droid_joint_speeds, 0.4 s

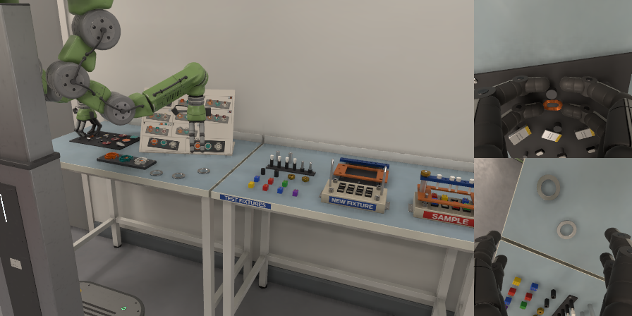R joints 30 -36 76 71 123 145 65, 372 -367 135, 0 0 -100, 89 46 0, 126, tips 18 -74 147, 18 74 147, -18 74 147, -18 -74 147. L joints 18 27 14 47 146 107 -61, 578 356 3, 0 0 -100, 99 -17 0, 11, tips 19 15 128, 18 -12 127, -18 -18 130, -18 19 130. Torso joints 765. Base. Camera -878 -1041 612, 87 35 -36, 38 -92 1

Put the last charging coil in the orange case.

[0.00, 0.00, 0.00, 0.00, 0.00, 0.00, 0.00, 0.00, 0.000, 0.000, 0.000, 0.000, 0.000, 0.000, 0.000, 0.000, 0.000, 0.000, 0.000, 0.000, -0.03, -0.23, 0.29, 0.23, -0.22, 0.42, -0.18, 0.92, 0.000, 0.000, 0.000, 0.000, 0.000, 0.000, 0.000, 0.000, 0.000, 0.000, 0.000, 0.000, 0.000, 0.000, 0.000, 0.000]
